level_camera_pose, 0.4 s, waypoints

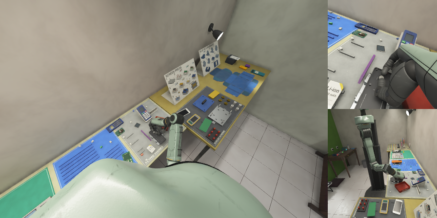R -75 773 385, -24 94 -24, -71 0 71, 4, tips 23 39 128, 24 70 131, 8 54 76, -14 52 68. Base. Head 40 52. Camera 805, 0 78 62, 100 0 0
R481693346476594476429500571004t500500500i500500500m500500500r500500500 B500500500 E500500

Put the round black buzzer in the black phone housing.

R481695346476594476429500571001t500505498i501495498m500499501 B501500500
